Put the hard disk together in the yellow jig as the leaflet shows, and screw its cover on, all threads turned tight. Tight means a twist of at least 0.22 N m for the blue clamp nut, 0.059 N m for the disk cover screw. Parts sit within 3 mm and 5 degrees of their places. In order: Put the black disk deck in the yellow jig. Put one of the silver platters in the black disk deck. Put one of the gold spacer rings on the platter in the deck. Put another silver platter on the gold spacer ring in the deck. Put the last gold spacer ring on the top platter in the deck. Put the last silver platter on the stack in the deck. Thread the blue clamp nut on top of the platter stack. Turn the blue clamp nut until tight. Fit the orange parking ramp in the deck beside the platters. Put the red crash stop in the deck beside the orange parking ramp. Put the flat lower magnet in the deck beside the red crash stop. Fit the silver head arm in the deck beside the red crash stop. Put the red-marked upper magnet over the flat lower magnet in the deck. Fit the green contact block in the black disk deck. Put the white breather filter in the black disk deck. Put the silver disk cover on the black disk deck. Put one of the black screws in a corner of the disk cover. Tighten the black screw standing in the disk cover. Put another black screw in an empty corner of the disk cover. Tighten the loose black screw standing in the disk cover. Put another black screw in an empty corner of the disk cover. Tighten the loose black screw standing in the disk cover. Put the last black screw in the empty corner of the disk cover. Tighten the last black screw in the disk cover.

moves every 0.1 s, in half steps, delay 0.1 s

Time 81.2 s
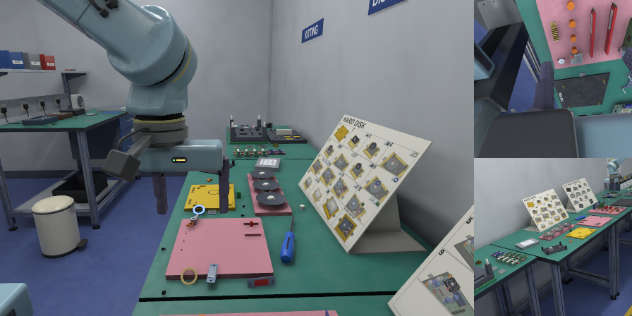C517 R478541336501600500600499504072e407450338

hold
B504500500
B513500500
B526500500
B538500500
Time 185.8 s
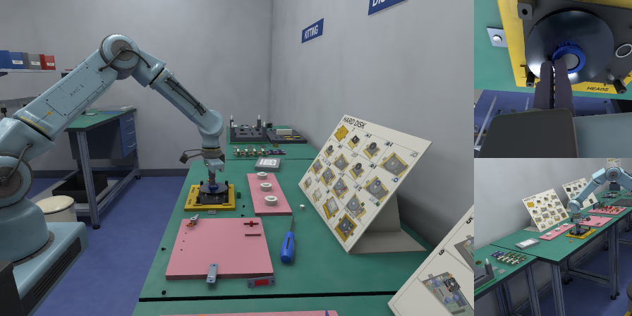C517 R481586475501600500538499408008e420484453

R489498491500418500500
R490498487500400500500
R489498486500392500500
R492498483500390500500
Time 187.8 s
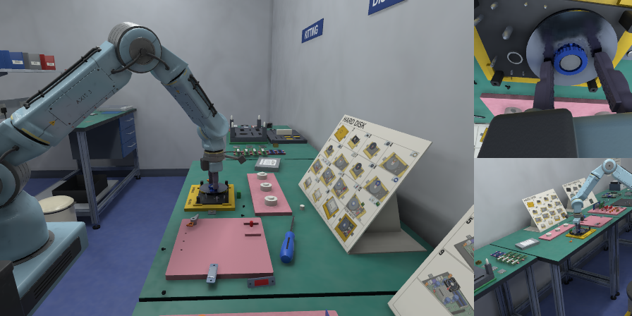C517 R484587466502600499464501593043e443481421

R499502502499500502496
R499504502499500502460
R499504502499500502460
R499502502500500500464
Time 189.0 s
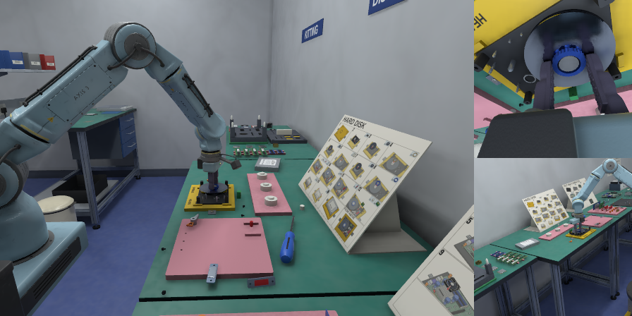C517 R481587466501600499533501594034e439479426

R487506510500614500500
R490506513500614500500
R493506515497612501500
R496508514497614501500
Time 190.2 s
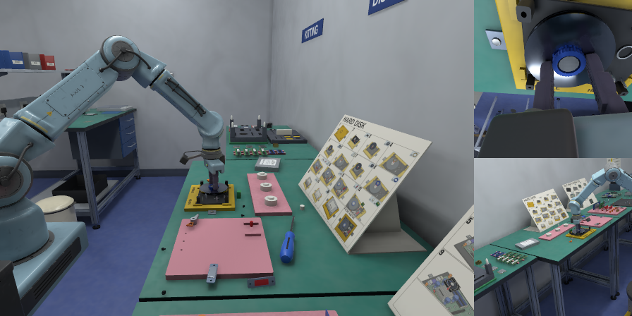C517 R481587475501600500537499407034e420485453

R514512493499616502500
R514512489499614502500
R513512486497614501500
R510512483497614501500
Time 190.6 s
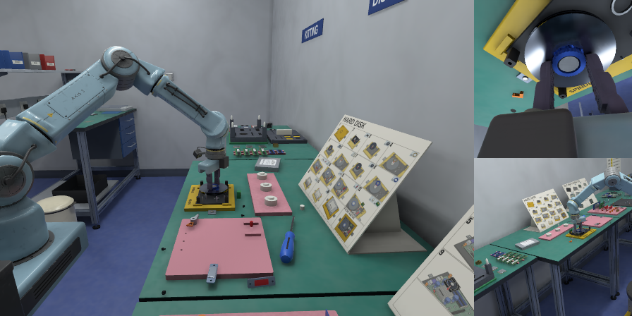C517 R485586475501600500446500416034e417491461

R509512480497616501500
R505514478497614501500
R501514478497614501500e482546536
R499514478497614501500e479550537
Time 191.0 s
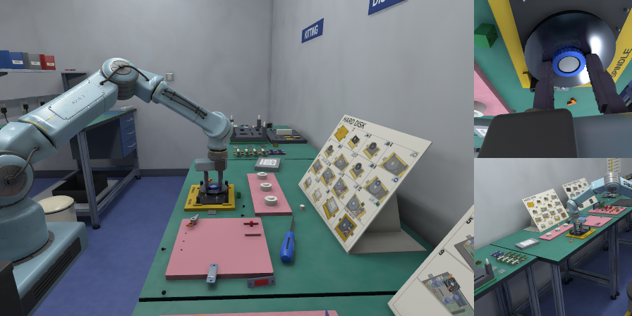C517 R487586472501600500401501486034e414499467

R495514478497614501500
R492514479496614500500
R488514482496612500500
R488514484496610500500
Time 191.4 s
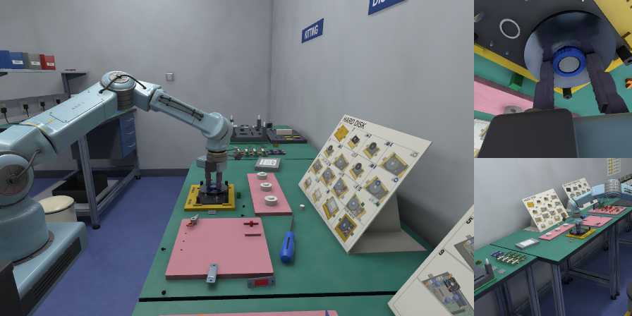C517 R486586468500600501424500565035e409508474

R489514486496600500500
R490514489494584499500
R493514492494560499500
R496514494496538500500
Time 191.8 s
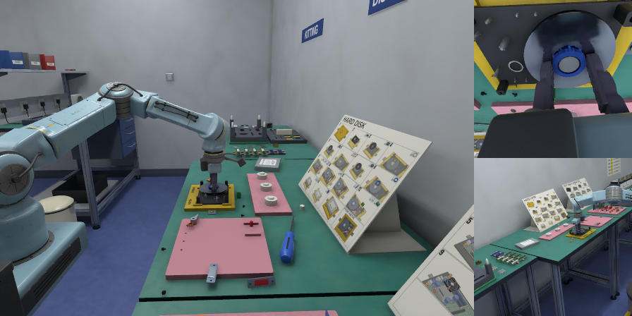C517 R483586467500600501476499597035e405516479

R499514493496520500500
hold
hold
R500506496496500498510
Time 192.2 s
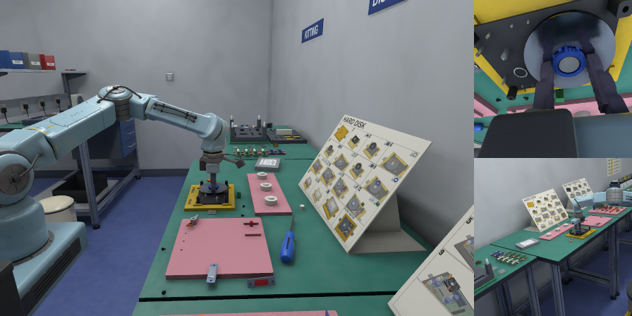C517 R482586467501600501494499600035e404518480

R502500496496496498508
R504498495496474498500e500498500
R509498500498448499500
R514500504500422500500
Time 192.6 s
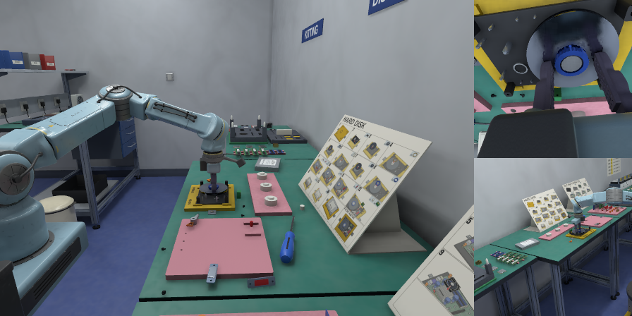C517 R483586466501600500480501598043e404518480

R516498507500404500500
R515498511500396500500
R511500514500396500500
R510500517500394500500
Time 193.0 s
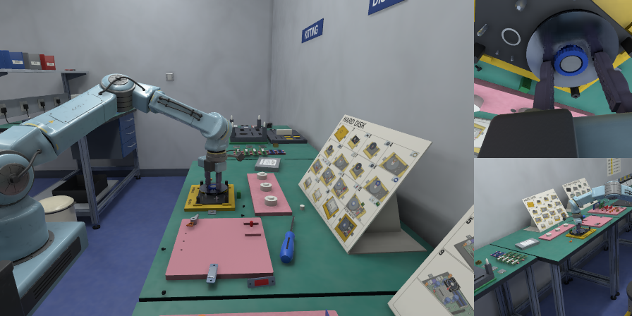C517 R486586468501600499421502561043e408509475

R505498518500396500500
R503498519500398500500e515468476
R498498519500396500500e512472477
R494500519500396500500
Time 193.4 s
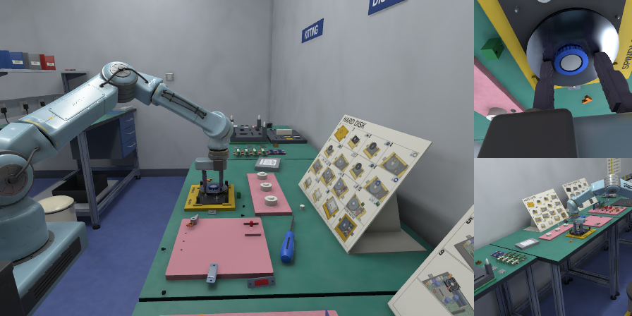C517 R487586472502600499401502487043e412501470

R493498516500396500500
R489498515500396500500
R485500513500396500500
R484500511499396502500
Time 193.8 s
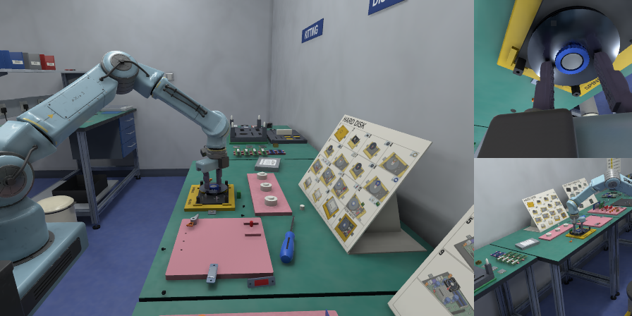C517 R485586475502600500440501420043e415494464

R483498508499396502500
R481498503500396500500
R480498500500398500500
R484500497500410500500
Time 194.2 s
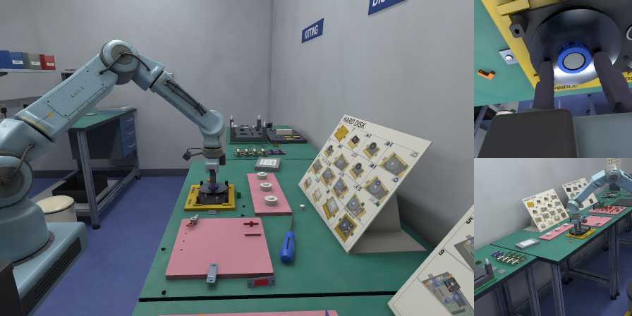C517 R481586476501600500514499401043e418487457

R486500496500426500500
R491500496500446500500
R495500496500466500500
R499502497500484500500
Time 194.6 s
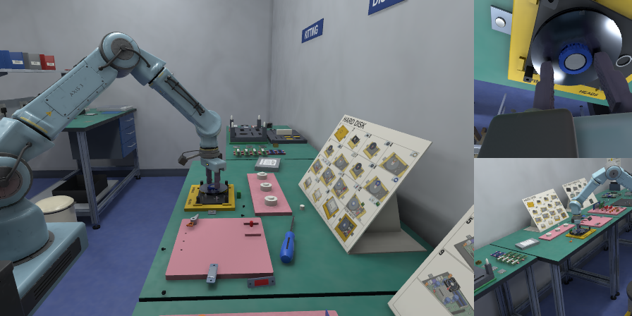C517 R479586476501600499560499420043e421483451

hold
hold
R500500500
R500500500500502500496
R502502495
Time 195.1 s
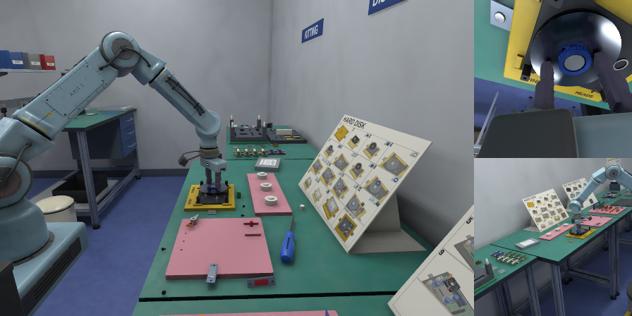C517 R479586475501600499564499423043e421483450

R504504491500500500460
R503504493
hold
hold
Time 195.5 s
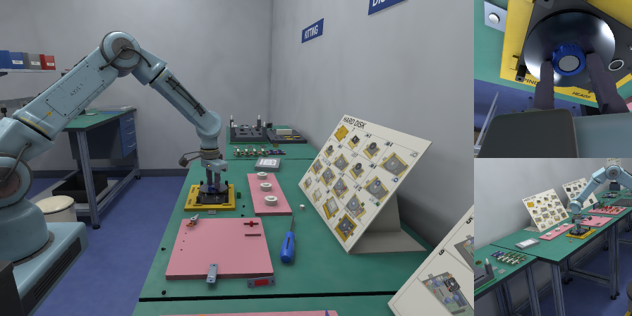C517 R480587474501600499563499423035e422483450

hold
hold
R500502500499506502500
R504504502499528502500
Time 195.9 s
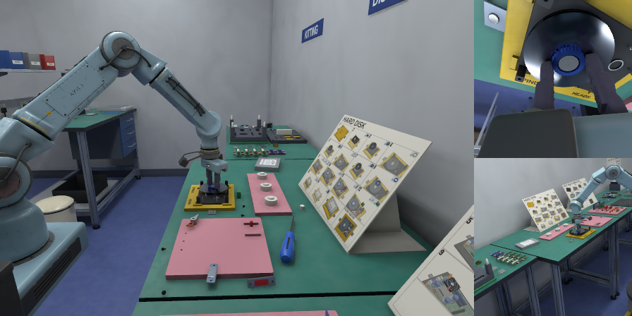C517 R480587474501600499563499423034e422483450

R507504503500558500500e488516527
R512506503500586500500e484524537
R514506502500606500500e485532539
R516506498500612500500e485534537
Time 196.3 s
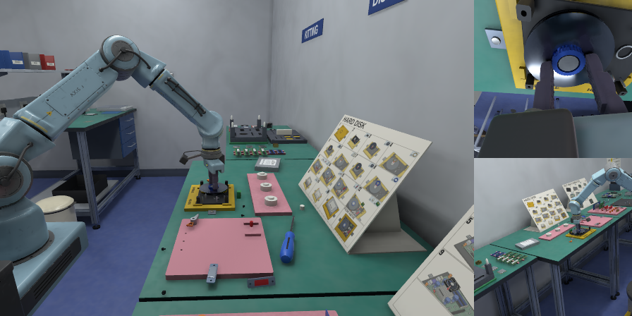C517 R481587475501600499529499404034e420486454

R518508495500614500500e487536538
R517508490500616500500e488538536
R515508487500616500500e486538536
R512508483500614500500
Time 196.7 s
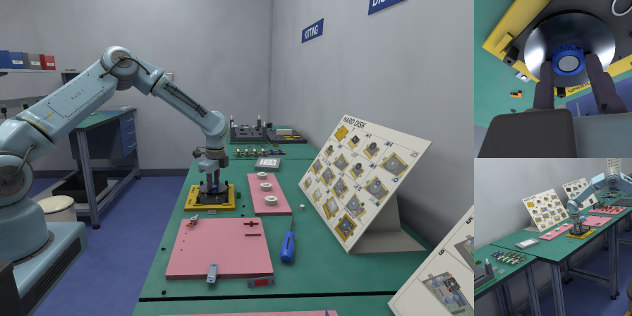C517 R485586475501600500447500415034e416492462

R510508483497614501500
R506510481497616501500
R503510479498616499500
R498510479498614499500
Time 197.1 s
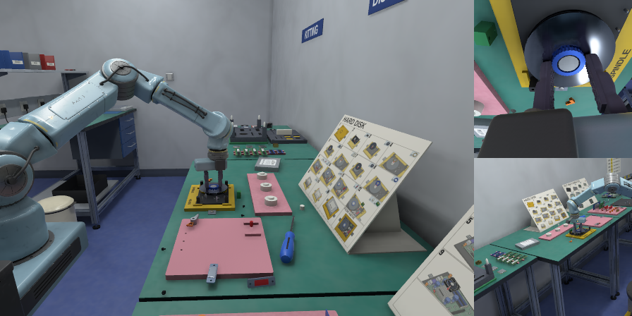C517 R487586472500600500401500484034e413500469

R496510480498612499500
R495510482498602499500
R493510486498586499500e481544527
R494510489498562499500e486538522
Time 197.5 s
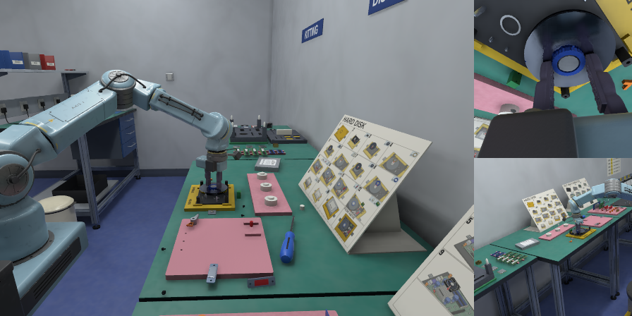C517 R486586469501600501420500560034e409507474

R497510492496542500500
R499510493496522500500
hold
hold
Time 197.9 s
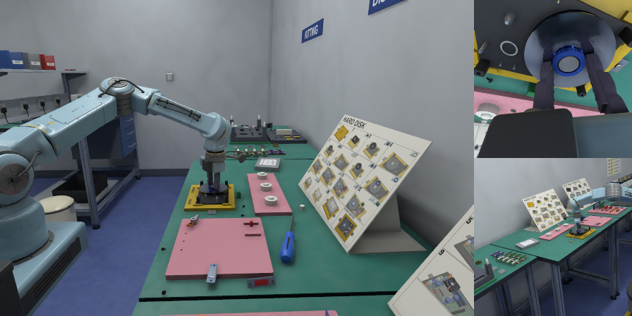C517 R485586468501600500442500581034e407512477

R502506495498504499510
R502502495498504499505
hold
hold
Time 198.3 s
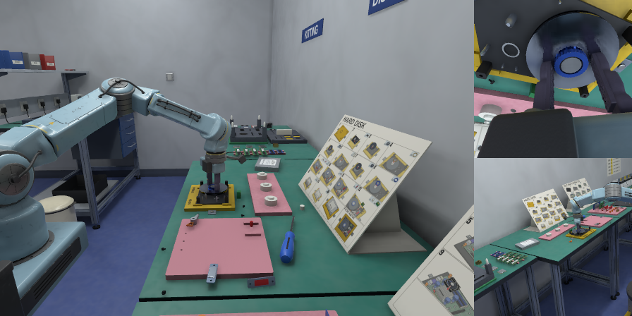C517 R485587467501600500443500582040e407512477

R500500500
hold
hold
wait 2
R500488500
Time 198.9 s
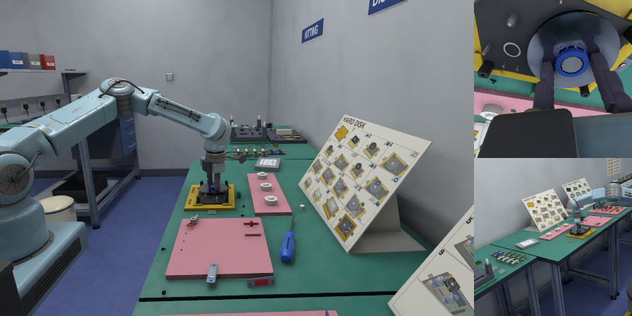C517 R485586467501600500444501583040e407512477

R499478502500498500481
R498476510504488502500
R495480520508476506500
R495482531516462509500
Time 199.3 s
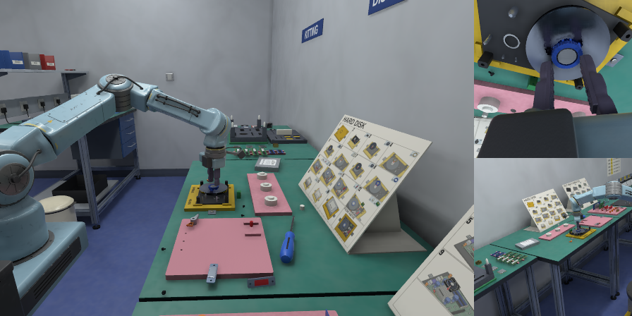C517 R485582469500600501439499579022e406509476

R494484539522450510500
R492486542525444507500
R489486543528440506500
R489488543529440504500
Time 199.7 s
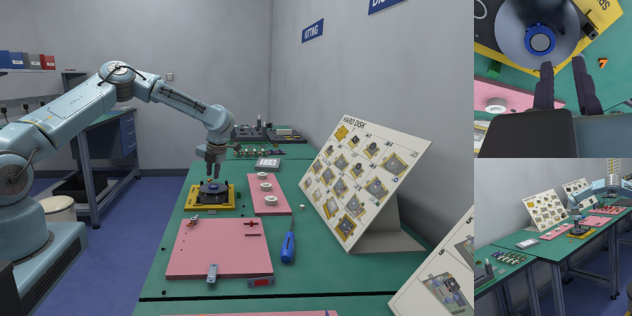C517 R483579477491598515414484549021e411501470

R491490544530442500500
R491494544533444499500
R492498542534446498500
R492504542535446496500
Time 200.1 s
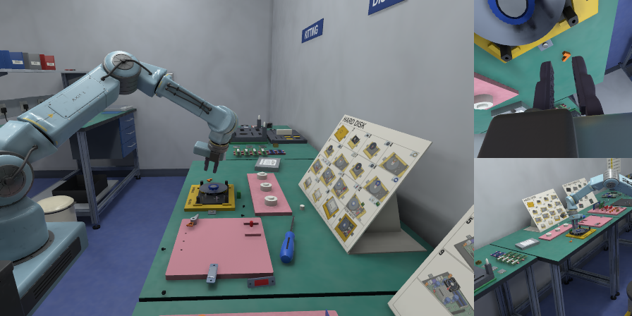C517 R481578486479593531403477503021e418494462

R490506542536446492500
R490508542539448491500
R493508541539452491500
R493516541533460491500
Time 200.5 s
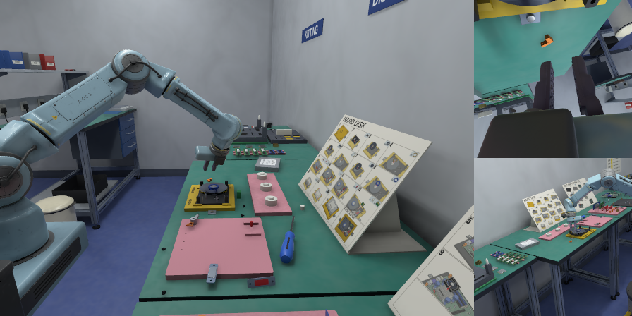C517 R479580495469584545409488460021e426494457

R493522536526470490500
R493528530518482493500
R498528519510492498500e509526510
R498518510
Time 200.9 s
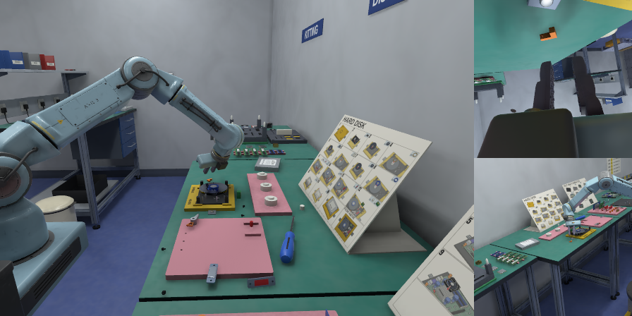C517 R477585502464577552419501442021e431498455

R498506504
hold
hold
R499512497500500500493
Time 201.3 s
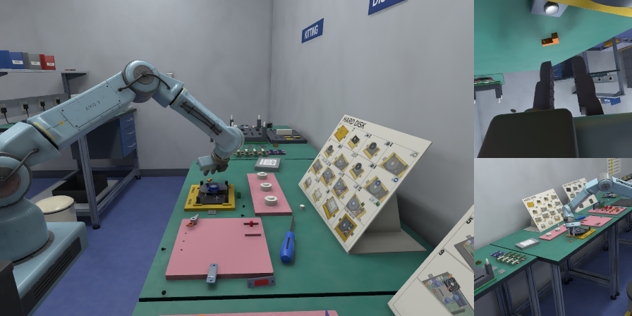C517 R477586503463577552419501441021e432500457

R499524497
R497530501
R495528506
R492522507
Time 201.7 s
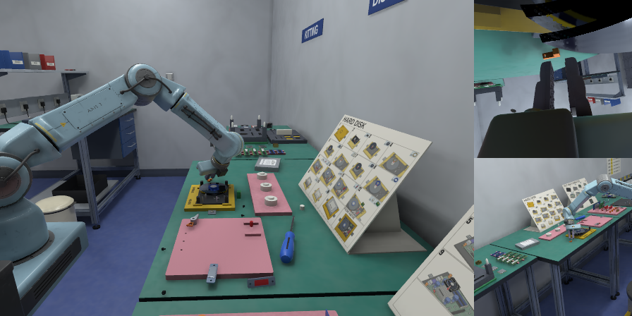C517 R477591503463577552419501441014e433503457

R494514508500500500496
R496506505
R496502500
hold
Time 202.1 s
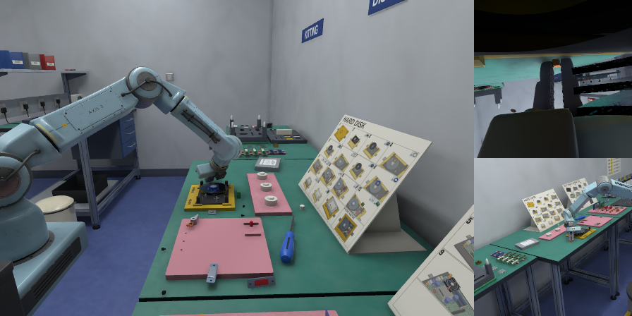C517 R476594504463577552419501441009e432505459

hold
hold
R500500500500500500491
hold
hold
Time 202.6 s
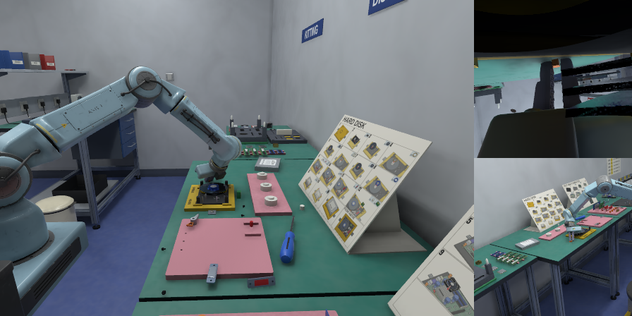C517 R475594504463577552419501441006e432504459

hold
hold
hold
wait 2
R500486500
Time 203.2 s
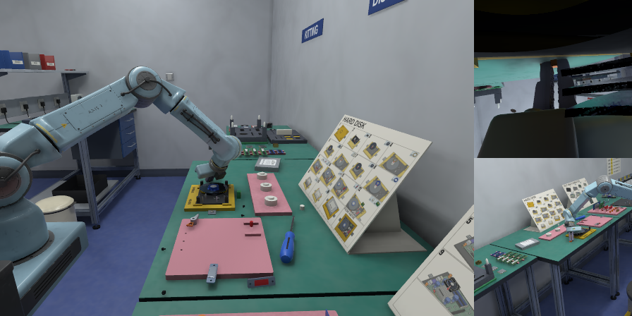C517 R475594504463577552419501441005e432504459

R500472500498500499500
R497460503496500498500
R494458508493500497500
R494462508483500488500
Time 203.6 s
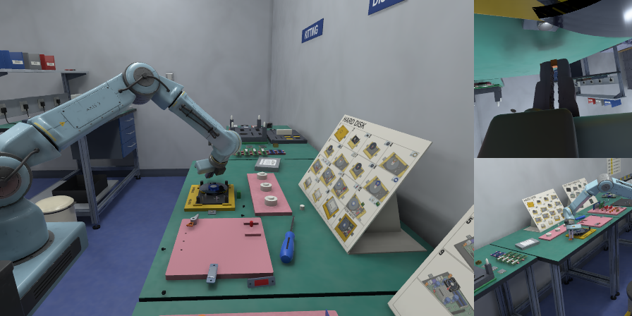C517 R475589504464578551419501441005e430501458

R496470505472500479500
R499484502458500470500
R502498496447500466500
R502504496445500462500
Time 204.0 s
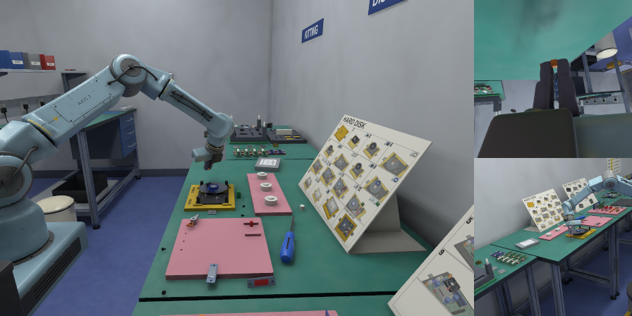C517 R474582505476591535419501441005e419497463

R504504495444500459500
R505504494444500459500
R504504495445500460500
R504504495447500461500e438578551
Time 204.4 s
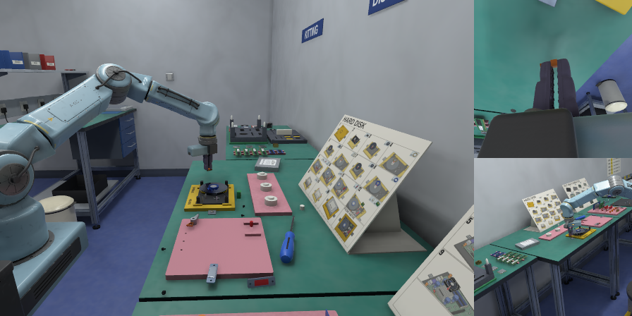C517 R475582504504600495419501441005e403504475

R503508497450502465500
R500522500459502473500
R497536503473500481500
R496542505487500490500
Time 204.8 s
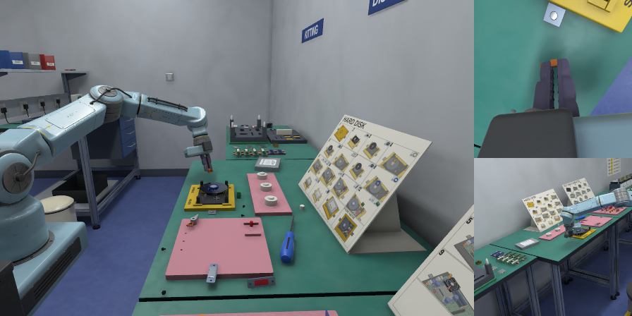C517 R475583505528588462419501441005e392520484

R496538505
R497524503
hold
hold
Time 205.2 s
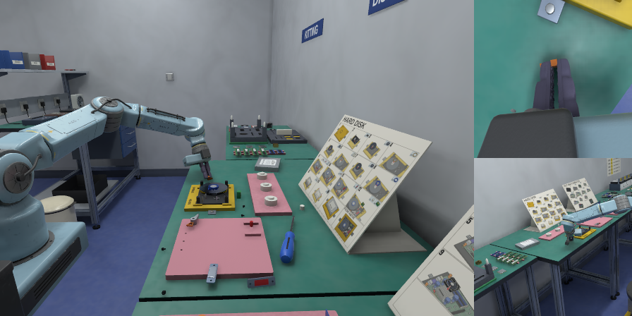C517 R474591505533584457419501441005e391528486

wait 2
R500502500
R500504500
R500506500
hold
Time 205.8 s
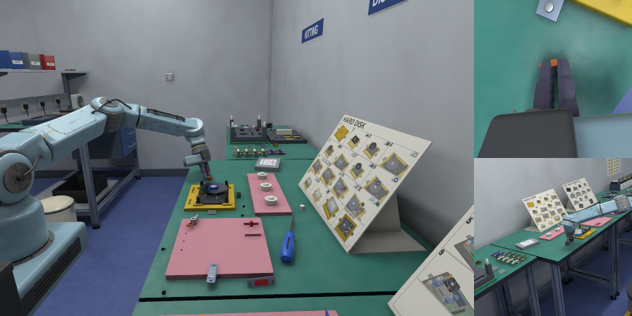C517 R474591506532584457419501441005e391528486

R500502500
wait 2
R502502501500500500510
R502502501500500500506
hold
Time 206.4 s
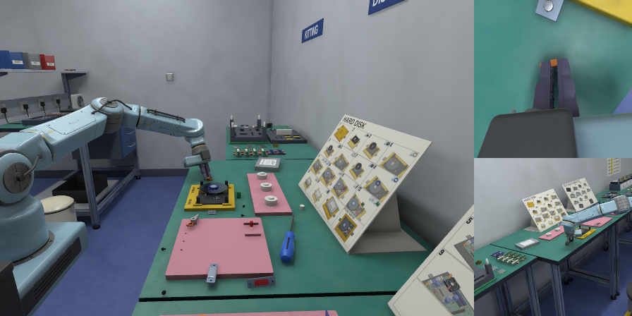C517 R474592506532584457419501441005e391528486

R502500501
hold
hold
hold
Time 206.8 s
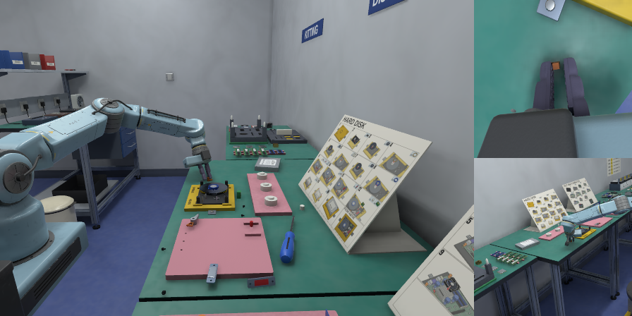C517 R474592506532584457419501441012e391529486

hold
hold
R497490501
R496478505
R495472506
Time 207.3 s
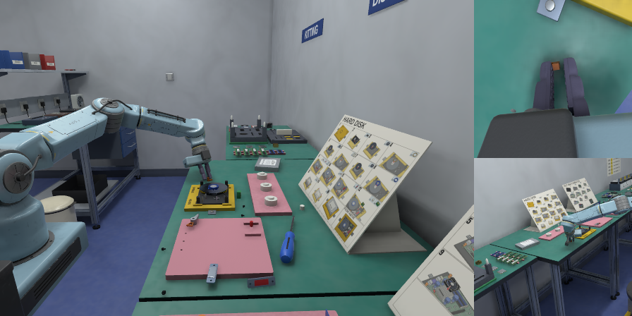C517 R474591506532584457419501441012e391528486

R498474505
R501472503498496504500
R505468502499490508508
R506472501502478516500
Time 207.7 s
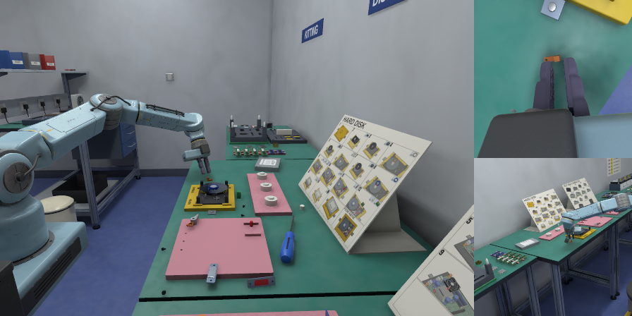C517 R474585507532584457420500440012e391525485

R505480502503466523500
R504488502502456529500
R501496503503448532500
R500498504503446532500
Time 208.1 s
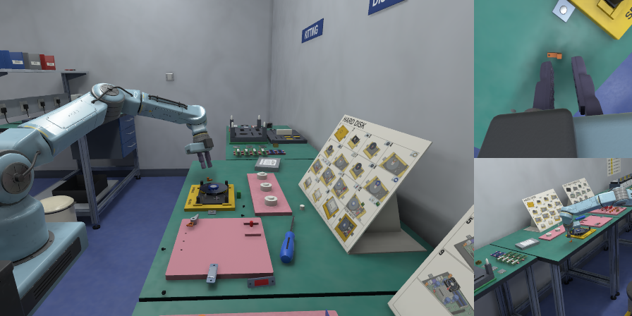C517 R475581507527589464437489423020e395516482

R500498504506444531500
R500500504507444527500
R501500503508442526500
R500502504509442524500
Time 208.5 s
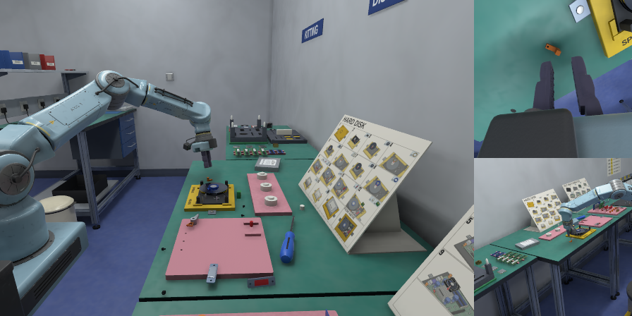C517 R475581508518596477477481404020e402506476

R500502504512442523500e532472473
R500500504513440521500
R500502504514442517500
R503508503513450515500
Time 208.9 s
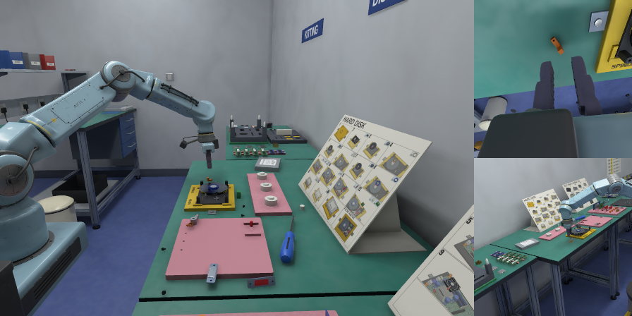C517 R475581509508599490524488404020e409500470

R504516502510460511500
R506524501508472506500
R504526500505486502500
R503516499
